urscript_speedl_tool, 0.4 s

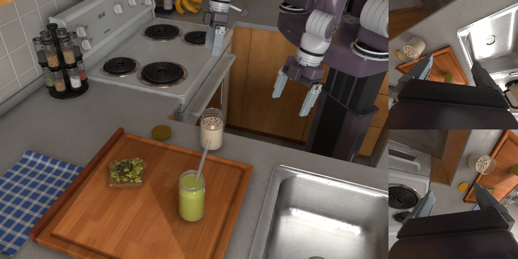R 62 520 1074, -15 96 -23, 18 -20 -96, 94. L 272 547 791, -20 97 -11, 57 2 -82, 94. Camera 791, 0 63 77, 100 0 0

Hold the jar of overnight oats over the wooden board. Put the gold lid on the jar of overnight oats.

speedl(in_tool([-0.022, 0.012, 0.021, 0.05, -0.05, -0.45]), a=5) # right
rq_move(0) # right
speedl(in_tool([-0.013, -0.012, 0.020, -0.17, -0.13, 0.58]), a=5) # left
rq_move(0) # left
